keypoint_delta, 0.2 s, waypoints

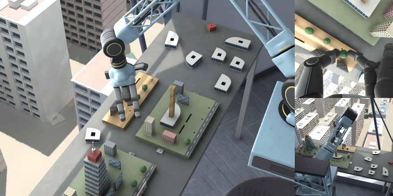R -71 1369 1317, 20 98 -5, 4 -5 -100, 19, tips 0 -23 176, 30 114 166, 0 19 178, -30 112 168. Base. Camera 1466, 0 72 69, 100 0 0

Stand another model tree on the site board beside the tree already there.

R535444485500500484499500511t500505498i500499501m500492497r500502498 B500500500
